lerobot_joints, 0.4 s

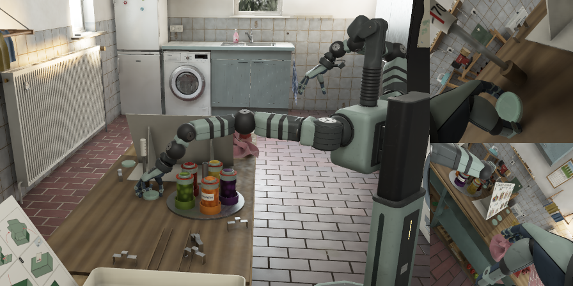R joints 155 40 81 118 57 -36 -39, 353 -58 333, 0 -1 -100, 63 78 -1, 81, tips 13 -10 103, 18 89 104, 3 90 105, -11 90 102. L joints 93 21 -83 57 -51 10 65, 499 661 24, 0 0 -100, -61 -79 0, 62, tips 13 -3 104, 20 -77 105, 5 -77 105, -8 -34 55. Torso joints 636. Base. Camera -816 1450 720, 73 -61 -31, -64 -77 0
{"right_j1.pos": 154.5, "right_j2.pos": 40.1, "right_j3.pos": 81.1, "right_j4.pos": 118.4, "right_j5.pos": 57.5, "right_j6.pos": -36.3, "right_j7.pos": -39.1, "right_grip.pos": 100, "right_thumb_x.pos": 12.5, "right_thumb_y.pos": -10.4, "right_thumb_z.pos": 103.3, "right_index_x.pos": 17.7, "right_index_y.pos": 89.0, "right_index_z.pos": 104.3, "right_middle_x.pos": 3.3, "right_middle_y.pos": 89.6, "right_middle_z.pos": 105.3, "right_ring_x.pos": -10.5, "right_ring_y.pos": 89.9, "right_ring_z.pos": 102.2, "left_j1.pos": 93.0, "left_j2.pos": 20.6, "left_j3.pos": -82.8, "left_j4.pos": 57.5, "left_j5.pos": -50.9, "left_j6.pos": 9.8, "left_j7.pos": 64.8, "left_grip.pos": 77, "left_thumb_x.pos": 12.7, "left_thumb_y.pos": -2.5, "left_thumb_z.pos": 104.4, "left_index_x.pos": 19.7, "left_index_y.pos": -76.5, "left_index_z.pos": 105.3, "left_middle_x.pos": 5.0, "left_middle_y.pos": -77.2, "left_middle_z.pos": 104.7, "left_ring_x.pos": -8.3, "left_ring_y.pos": -33.7, "left_ring_z.pos": 55.5, "t1.pos": 635.7, "forward.pos": 0.0, "left.pos": 0.0, "turn_left.pos": 0.0}

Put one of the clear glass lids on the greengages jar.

{"right_j1.pos": 154.5, "right_j2.pos": 40.1, "right_j3.pos": 81.1, "right_j4.pos": 118.4, "right_j5.pos": 57.5, "right_j6.pos": -36.3, "right_j7.pos": -39.1, "right_grip.pos": 100, "right_thumb_x.pos": 12.5, "right_thumb_y.pos": -10.3, "right_thumb_z.pos": 103.3, "right_index_x.pos": 17.8, "right_index_y.pos": 89.0, "right_index_z.pos": 104.3, "right_middle_x.pos": 3.3, "right_middle_y.pos": 89.6, "right_middle_z.pos": 105.3, "right_ring_x.pos": -10.6, "right_ring_y.pos": 89.9, "right_ring_z.pos": 102.2, "left_j1.pos": 93.0, "left_j2.pos": 20.7, "left_j3.pos": -82.7, "left_j4.pos": 57.3, "left_j5.pos": -51.0, "left_j6.pos": 9.7, "left_j7.pos": 64.8, "left_grip.pos": 51, "left_thumb_x.pos": 12.6, "left_thumb_y.pos": -5.2, "left_thumb_z.pos": 104.4, "left_index_x.pos": 19.7, "left_index_y.pos": -72.6, "left_index_z.pos": 105.3, "left_middle_x.pos": 5.0, "left_middle_y.pos": -69.0, "left_middle_z.pos": 104.7, "left_ring_x.pos": -9.1, "left_ring_y.pos": -33.7, "left_ring_z.pos": 55.4, "t1.pos": 635.7, "forward.pos": 0.0, "left.pos": 0.1, "turn_left.pos": 0.0}
